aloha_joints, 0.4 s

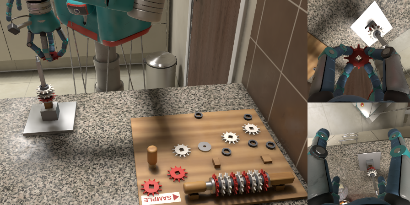R joints 100 13 -52 86 96 -110 5, 350 60 1178, 0 0 -100, 0 100 0, 126, tips 0 -73 123, 72 0 123, 0 72 123, -72 0 123. L joints 81 76 -58 104 -76 103 11, 432 333 1149, -2 1 -100, 80 -60 -2, 35, tips 0 24 123, 24 0 122, 0 -24 123, -24 0 122. Torso joints 500. Base. Camera 800 1115 1568, -57 -57 -59, -70 71 0
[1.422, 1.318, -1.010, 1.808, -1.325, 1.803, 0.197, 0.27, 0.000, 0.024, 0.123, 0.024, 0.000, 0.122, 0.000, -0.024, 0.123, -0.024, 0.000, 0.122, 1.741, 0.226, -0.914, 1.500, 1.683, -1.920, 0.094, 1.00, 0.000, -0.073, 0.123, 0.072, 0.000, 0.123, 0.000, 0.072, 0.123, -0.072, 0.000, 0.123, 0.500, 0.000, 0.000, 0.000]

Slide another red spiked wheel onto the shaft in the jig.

[1.546, 1.165, -1.120, 1.747, -1.322, 1.767, 0.274, 0.16, 0.000, 0.011, 0.117, 0.007, 0.000, 0.115, 0.000, -0.005, 0.114, -0.006, 0.000, 0.115, 1.742, 0.223, -0.915, 1.497, 1.683, -1.919, 0.093, 1.00, 0.000, -0.073, 0.123, 0.072, 0.000, 0.123, 0.000, 0.072, 0.123, -0.072, 0.000, 0.123, 0.501, 0.000, 0.000, 0.000]
